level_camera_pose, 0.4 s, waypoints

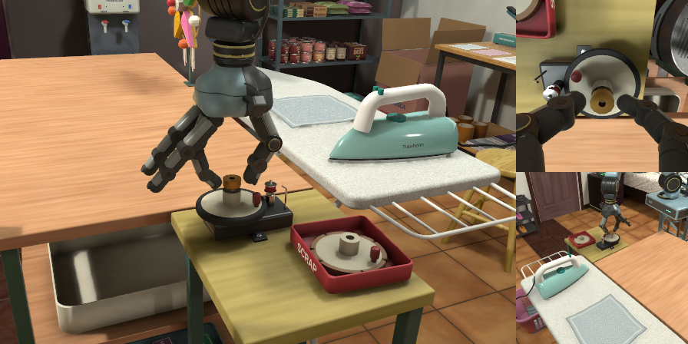R -28 332 729, 0 100 0, -94 0 -34, 36, tips 0 -31 175, 30 125 157, 0 28 178, -30 124 157. Camera 432, 2 41 91, 100 -4 0
R493583432500600500406500466036t500500500i500500500m500500500r500500500

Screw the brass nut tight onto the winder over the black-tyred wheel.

R493583432500600500420500439024t500506500i500501500m500493500
